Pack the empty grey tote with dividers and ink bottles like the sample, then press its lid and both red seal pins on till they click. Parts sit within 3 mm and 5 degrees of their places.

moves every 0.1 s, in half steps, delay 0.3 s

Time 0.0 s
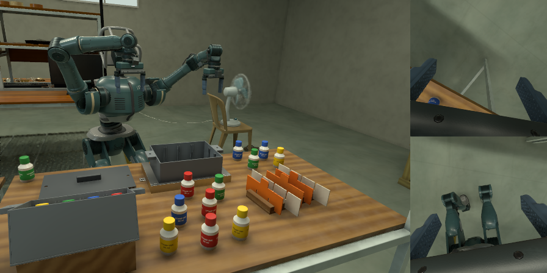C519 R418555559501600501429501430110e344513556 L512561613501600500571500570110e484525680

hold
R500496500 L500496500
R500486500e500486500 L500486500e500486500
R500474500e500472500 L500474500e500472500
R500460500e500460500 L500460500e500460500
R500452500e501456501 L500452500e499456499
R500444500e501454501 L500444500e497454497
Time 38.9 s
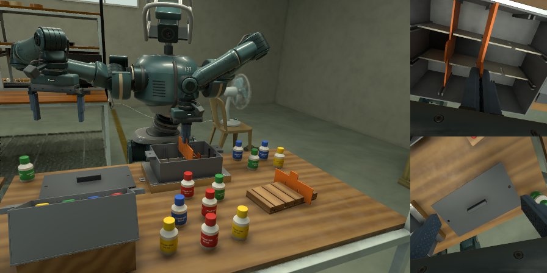C519 R399557439500600500400500491110e347518491 L486592493500600500407500463002e546499517

L500550500
L500538500
L500522500
L500510500500500500511
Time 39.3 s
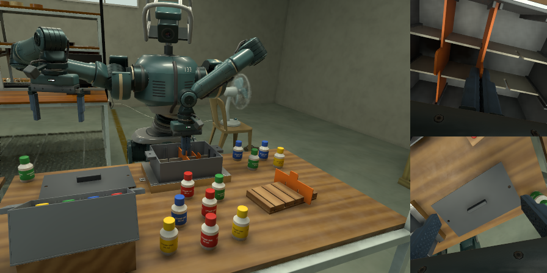C519 R398557439500600500400500491110e347519491 L486602493500600500407500463002e544503514

L500504500
hold
hold
hold
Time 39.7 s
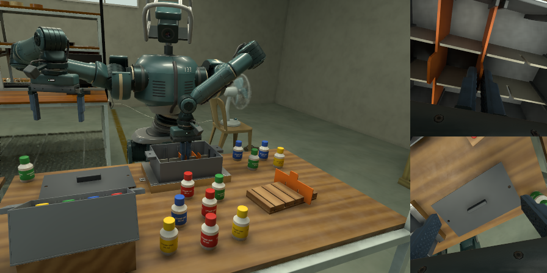C519 R398557439500600500400500491110e347518491 L486607493500600500407500463012e543506512

hold
L500476500
L501450499
L511426498
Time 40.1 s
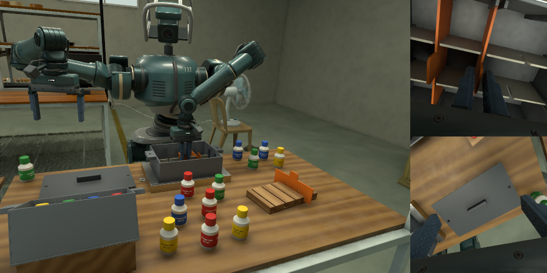C519 R398557439500600500400500491110e347518491 L486607493500600500407500463013e542506512

L529418493500498500503
L567442481500496500500
L602478471500496500500
L622502466501496501500
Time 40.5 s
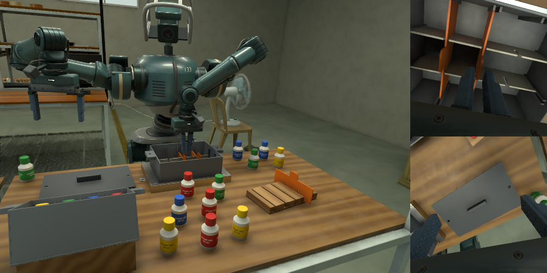C519 R398557439500600500400500491110e347518491 L487595493500600500407500462013e545502516

L624506466501496501500e570520549
L624506466501494499500e558518545
L623506465500494497503e549520541
L623508465e549534539
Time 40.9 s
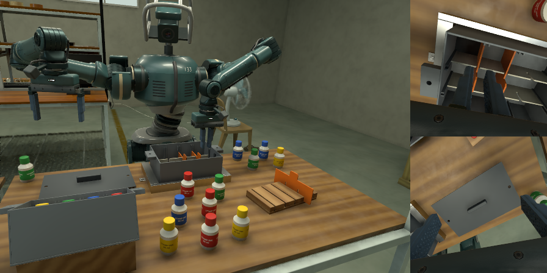C519 R399557439500600500400500491110e347519491 L508591486499600500408499460016e560501526

L623508465500496500500e548544537
L622506466500494500500e539542530
L622506466500494500503
L622506466499494499500
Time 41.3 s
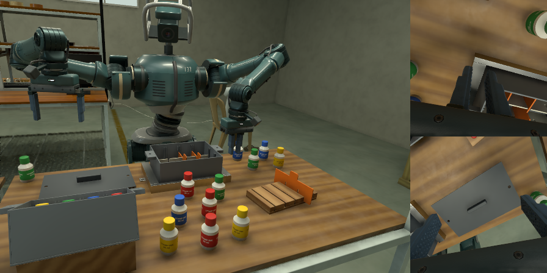C519 R398557439500600500400500491110e347518491 L537592478499600500410499456019e575509537

L622506466500494497500
L619506466
L610506469500496500500
L586504475
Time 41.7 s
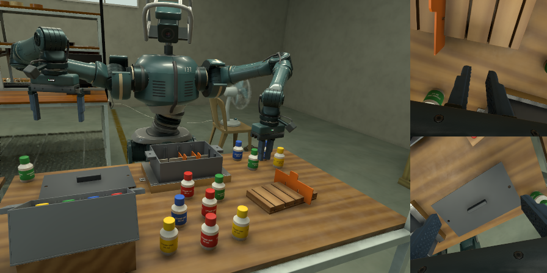C519 R398557439500600500400500491110e347518491 L560593471499600500412499453022e579514540

L560502482499498499503
L530502488499498499500
hold
hold
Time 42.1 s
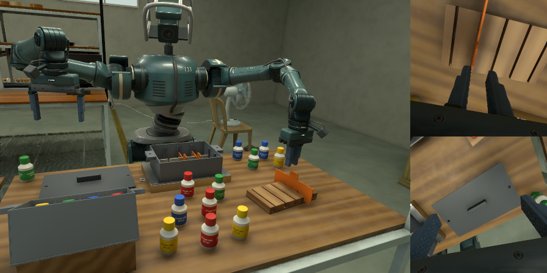C519 R399557439500600500400500491110e347518491 L582594465499600500413500451023e579521538

hold
hold
hold
L499520499500500500497
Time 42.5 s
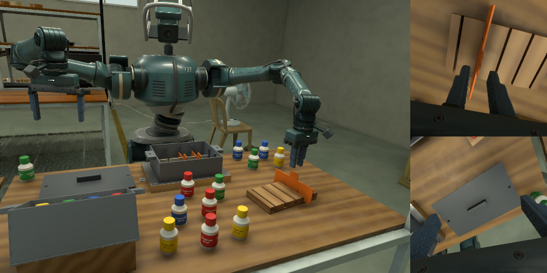C519 R398557439500600500400500491110e347518491 L583594464500600500413500450025e579521537

L499540499500500500490
L499552499
L499548499
L500532500
L501516501500500500485
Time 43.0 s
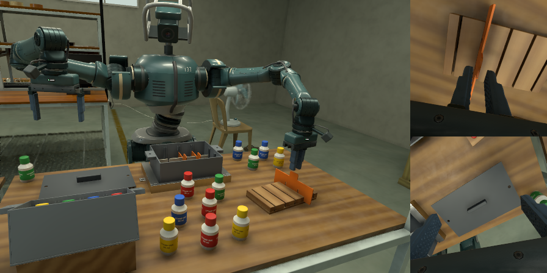C519 R398557439500600500400500491110e347518491 L583600464500600500413500450015e579524536

hold
L500502500
hold
hold
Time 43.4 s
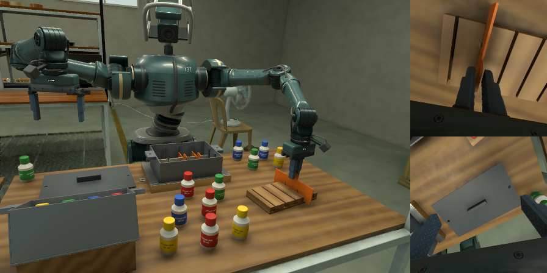C519 R398557439500600500400500491110e347518491 L583606464500600500413500450003e579527535

hold
L500478500e498482504
L500450500
L499418499
L497402500
